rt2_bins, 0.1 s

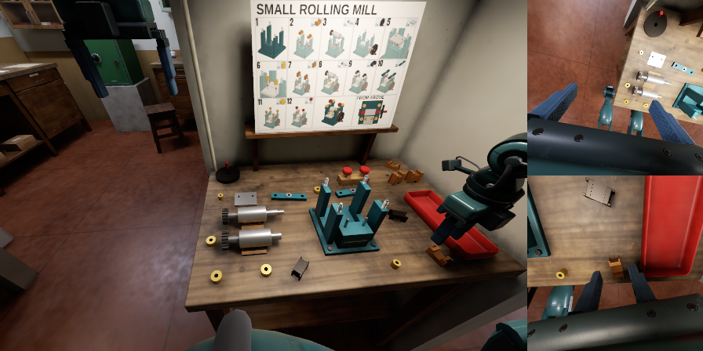R 326 -443 69, 0 0 -100, 15 -99 0, 40. L 510 168 348, 0 0 -100, 0 -100 0, 110. Base. Camera 115 -10 441, 78 -9 -61, -12 -99 0

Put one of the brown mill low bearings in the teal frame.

0 127 127 119 130 128 128 161 128 128 128 128 128 128 0 128 128 128
